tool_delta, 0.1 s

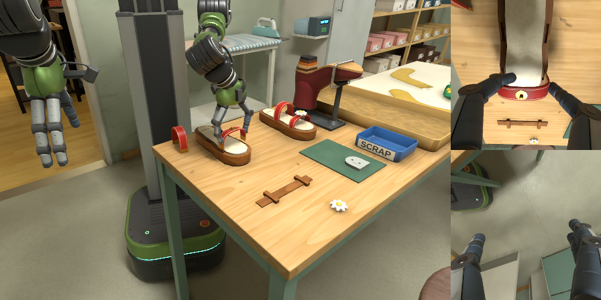R -295 243 476, 0 100 0, 21 0 -98, 126, tips 0 -75 146, 12 74 147, -12 74 147. L 18 377 758, 4 100 -6, 83 0 56, 61, tips 0 42 145, 12 -23 144, -12 -50 146. Base. Camera 455, -1 50 87, 100 1 0

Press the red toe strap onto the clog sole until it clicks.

R500500500 L501501513500499501485t500474495i500502500m500540493 B500500500
